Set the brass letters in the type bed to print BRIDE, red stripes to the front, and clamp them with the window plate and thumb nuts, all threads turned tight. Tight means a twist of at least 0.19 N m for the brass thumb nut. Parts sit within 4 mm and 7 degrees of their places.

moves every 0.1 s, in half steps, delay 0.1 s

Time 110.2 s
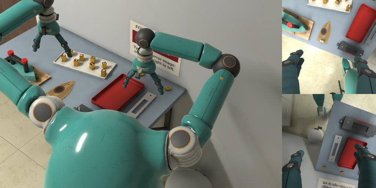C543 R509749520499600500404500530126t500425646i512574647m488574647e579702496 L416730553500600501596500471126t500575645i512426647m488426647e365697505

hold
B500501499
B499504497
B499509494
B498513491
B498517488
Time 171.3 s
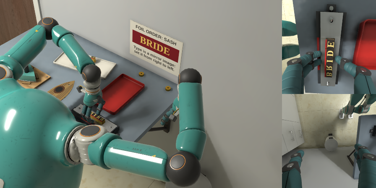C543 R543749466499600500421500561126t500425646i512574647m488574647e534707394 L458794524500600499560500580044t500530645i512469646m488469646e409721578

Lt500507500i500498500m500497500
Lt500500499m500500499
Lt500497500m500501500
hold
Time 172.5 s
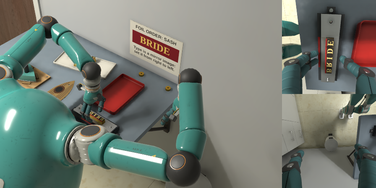C543 R543749466499600500421499561126t500425646i512574647m488574647e534707394 L458788524500600499560501580054t500536646i512465647m488465647e408718577

L500466500
L500484500
hold
hold
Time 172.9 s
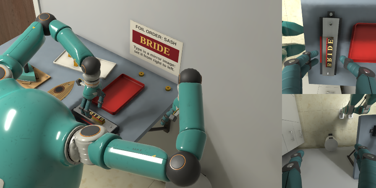C543 R543749466499600500421499561126t500425646i512574647m488574647e534707394 L458784524500600499560501580054t500536646i512465647m488465647e408715577

hold
B502499495
B507497482
B515495464
B521492449
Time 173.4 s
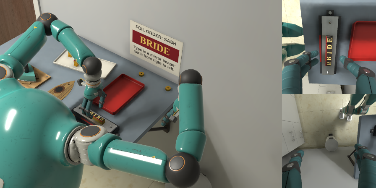C543 R545749460500600500424500565126t500425646i512574647m488574647e533707389 L464784522500600499564500576054t500536646i512465647m488465647e417715579

B525490441
B525490440
B522491446
B516493460
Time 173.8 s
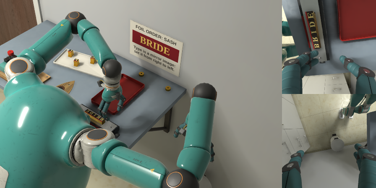C543 R554749445499600500435499576126t500425646i512574647m488574647e529707374 L484784518500600499576501565054t500536646i512465647m488465647e449715581

B509496478
hold
hold
hold
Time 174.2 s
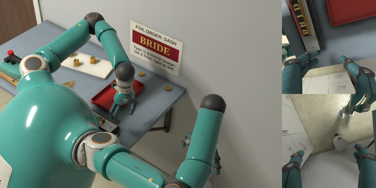C543 R556749438499600500440499580126t500425646i512574647m488574647e528707371 L490784516499600499579501561054t500536646i512465647m488465647e456715581

hold
hold
L515500518500498500500t500496500i500504500m500504500
L529500536500494500500t500495500i500505500m500505500
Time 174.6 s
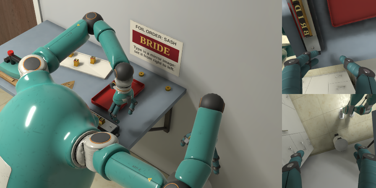C543 R556749438499600500439499580126t500425646i512574647m488574647e528707371 L490784516500600499579501561054t500536646i512465647m488465647e455716582

L548502560500482500500t500495500i500505500m500505500
L565502577500470500500t500495500i500505500m500505500
L574502589500458500500t500496499i500502499m500503499
L576500594500448500500t500489497i500508498m500508498
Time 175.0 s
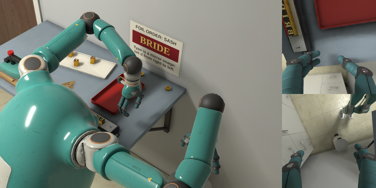C543 R556749438500600500440500580126t500425646i512574647m488574647e528707371 L502784530499600499568501573042t500530646i512471647m488471647e451718585

L578500595502446501500t500496499i500502499m500503499
L579502593503446499500t500492498i500506499m500506499
L579502593503444499500t500504501i500498501m500498501
L578502595503444499500e527504480
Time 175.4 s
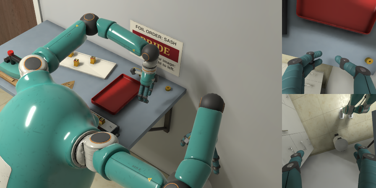C543 R556749438500600500440500580126t500425646i512574647m488574647e528707371 L519784551499600499533501595029t500522644i512476645m488476645e454720584

L579504593503446499500t500506502
L578508590503450499500
L566524575501464498500
L551538557501478498500
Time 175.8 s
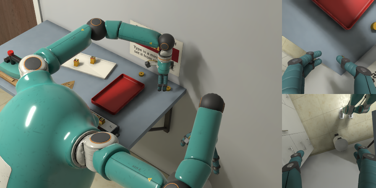C543 R556749438500600500440500580126t500425646i512574647m488574647e528707371 L537787573499600499492501600038t500528646i512473646m488474646e463724576

L530546534503488499500
L514544514
L505526504
hold
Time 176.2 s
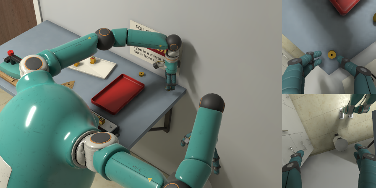C543 R556749438500600500439500580126t500425646i512574647m488574647e528707371 L541795578499600500487500599038t500528646i512473646m488474646e467730571

hold
L500502500
L501502504
L499504508
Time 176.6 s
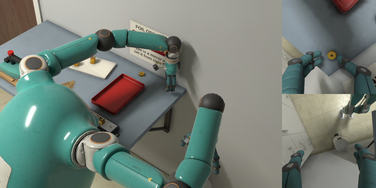C543 R556749438500600500440499580126t500425646i512574647m488574647e528707371 L541795579500600500487500599038t500528646i512473646m488474646e467730572

L499504508
L500504511501500498500
L501504509
L501508504
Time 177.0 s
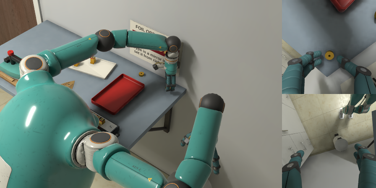C543 R556749438500600500440499580126t500425646i512574647m488574647e528707371 L541796581500600500487500599038t500528646i512473646m488474646e467731572

L500510500
L501510498
L500508500
L500508500
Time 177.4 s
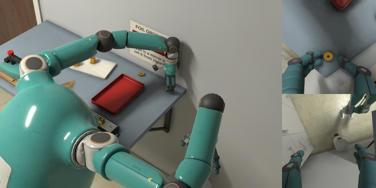C543 R556749438500600500440499580126t500425646i512574647m488574647e528707371 L541798581500600500487500599038t500528646i512473646m488474646e467732572

L500510500
L500510500
L500510500
L500510500t500499500m500501500
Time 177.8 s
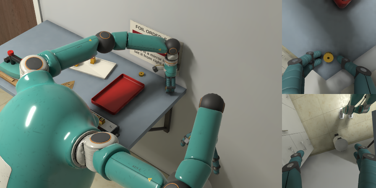C543 R556749438500600500440499580126t500425646i512574647m488574647e528706371 L541800581500600500487500599038t500528646i512473646m488474646e467732572

L500500500t500495500i500504500m500505500
hold
L500500500t500495500i500504500m500505500
Lt500495500i500504500m500505500
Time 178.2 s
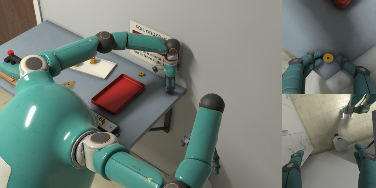C543 R556749438499600500440500580126t500425646i512574647m488574647e528707371 L541800581500600501487499599030t500524645i512477646m488478646e467732572

Lt500495500i500504500m500504500
Lt500495500i500504500m500505500
Lt500495500i500504500m500505500
Lt500495500i500504500m500505500
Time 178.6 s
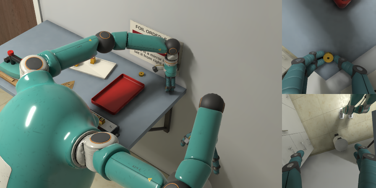C543 R556749438500600500440499580126t500425646i512574647m488574647e528707371 L541800581500600501487500599020t500519646i512481646m488483647e467732572

Lt500500499i500504501m500499500
Lt500496499i500501500m500502499
Lt500492497i500503498m500506498
Lt500489496i500505497m500508497
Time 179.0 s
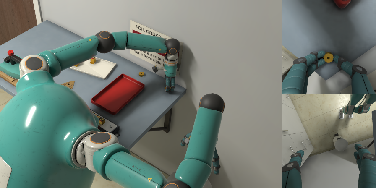C543 R556749438500600500440499580126t500425646i512574647m488574647e528707371 L541800581500600500487500599019t500518646i512482647m488483647e467732572

Lt500492497i500505498m500506498
Lm500507498
hold
L500494500i500506499
L500486500t500492498
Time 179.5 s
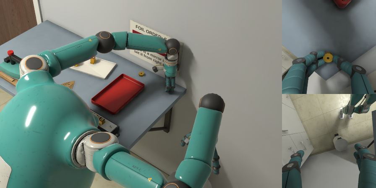C543 R556749438500600500440500580126t500425646i512574647m488574647e528707371 L541799581500600500487500599018t500517645i512482646m488484647e467732572

L500476500t500492497i500506498
L498474499
L500482500t500491497i500506498m500508498
Lm500508497
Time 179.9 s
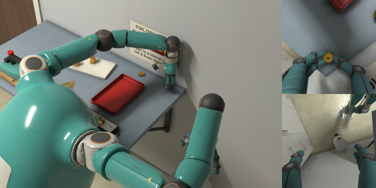C543 R556749438500600500440499580126t500425646i512574647m488574647e528707371 L540795581500600500487500599017t500517645i512482646m488484647e467730572

Li500507498
hold
L500498500t500490496
L500486500
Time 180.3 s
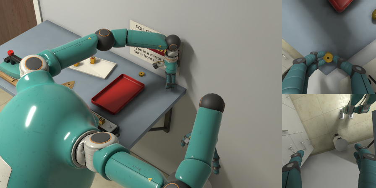C543 R556749438500600500440500580126t500425646i512574647m488574647e528707371 L541795581500600500487500599017t500517645i512482646m488484646e467730572

L498470499m500508497
L495456496
L491450490i500508497m500509497
L483460481
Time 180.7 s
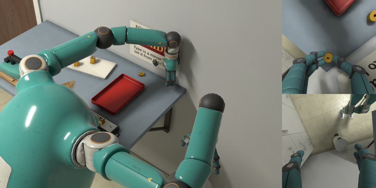C543 R556749438499600500440499580126t500425646i512574647m488574647e528707371 L540788580501600500487500599017t500517645i512482646m488484646e465725573

L479480475
L485494482
hold
hold
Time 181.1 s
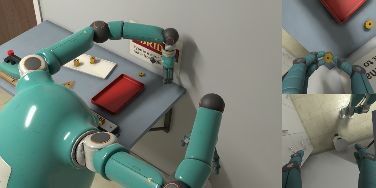C543 R556749438499600500440499580126t500425646i512574647m488574647e528707371 L537784576501600501487500599017t500517645i512482646m488484646e462722576

hold
B499502500
B496509500
B493515500
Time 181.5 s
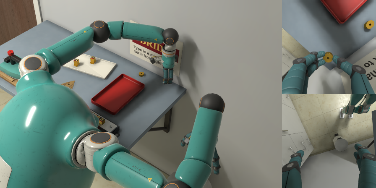C543 R556749438499600500440499580126t500425646i512574647m488574647e527707371 L536784576500600500487500599017t500517645i512482646m488484646e461722577

B492518500
B494514500
hold
hold
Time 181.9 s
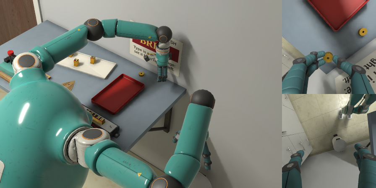C543 R548749442500600500440500580126t500425646i512574647m488574647e521707374 L529784580501600500487500599017t500517645i512482646m488484646e455722580

hold
hold
hold
hold
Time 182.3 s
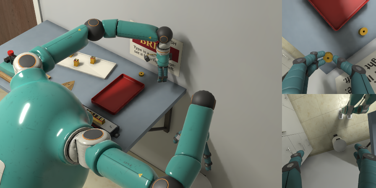C543 R550749442499600500440499580126t500425646i512574647m488574647e521707374 L530784580501600500487500599017t500517645i512482646m488484646e456722580

hold
L486500480
L466500458500496500500
L445498435500490500500
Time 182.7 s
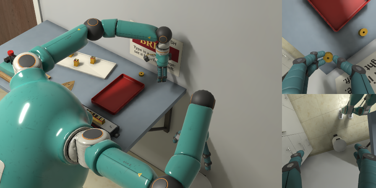C543 R550749442499600500440499580126t500425646i512574647m488574647e521707374 L527784575501600501486500599017t500517645i512482646m488484646e453721583

L431498415499484502500
L423500402499478502500
L420502398499474502500
L418500398499470502500
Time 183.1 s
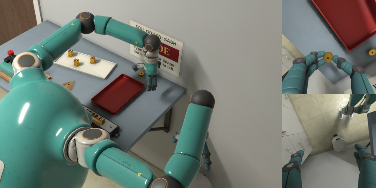C543 R549749442499600500440499580126t500425646i512574647m488574647e521707374 L513784558501600501473499596017t500517645i512482646m488484646e445717588

L422498403499472502500
L444500431499480502500
L469500461499488502500
L481500476497492501500
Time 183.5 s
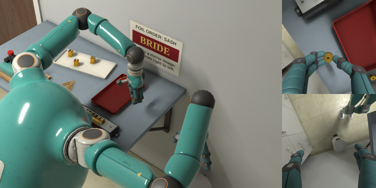C543 R549749442499600500440499580126t500425646i512574647m488574647e521707374 L499784540501600501457499590017t500517645i512482646m488484646e444715588

L483500477497494501500
L483500477499494502500
L483500477500494500500e504474489
L482500474500494500500e503444480
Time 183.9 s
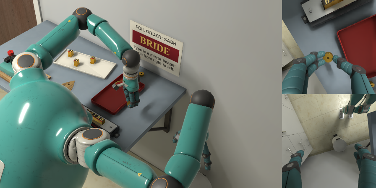C543 R549749442500600500440500580126t500425646i512574647m488574647e521706374 L496784535500600500452500588017t500517645i512482646m488484646e445712587

L481502472499496502500e505402457
Re500500500 L478502473499494502500e505364423
L471496464500488500500e503344388
L461498454500484500500e503360365
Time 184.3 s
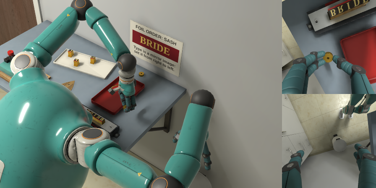C543 R549749442499600500440500580126t500425646i512574647m488574647e521706374 L491784529500600500449500586017t500517645i512483646m488484646e446686571

L457498448500482500500e500388360
L453500442500484500500e497418363
L444504431500488500500e493438361
L451510437500492500500e496462383
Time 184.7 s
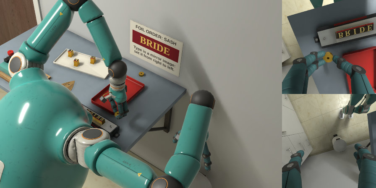C543 R549749442499600500440500580126t500425646i512574647m488574647e521707374 L481784516500600500439500579017t500517645i512483646m488484646e445665540

L469516461500496500500
L487516484
L497508497500500500500
hold
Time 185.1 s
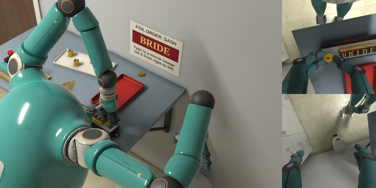C543 R549749442499600500440500580126t500425646i512574647m488574647e521706374 L475787509500600500437500578017t500517645i512483646m488484646e446664530

hold
hold
hold
L503502503
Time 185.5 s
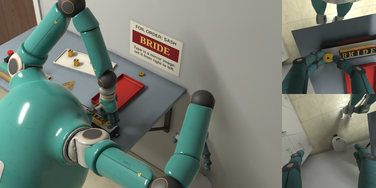C543 R549749442500600500440499580126t500425646i512574647m488574647e521706374 L475787509500600500437500578017t500517645i512483646m488484646e446664530

L505504504
L506506502
L506506502
L505506504
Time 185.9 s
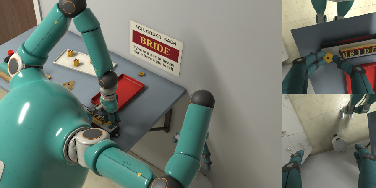C543 R549749442500600500440500580126t500425646i512574647m488574647e521706374 L476788509500600500437500578017t500517645i512483646m488484646e447665530

L503504503
L502504501
L500506500
L500508500
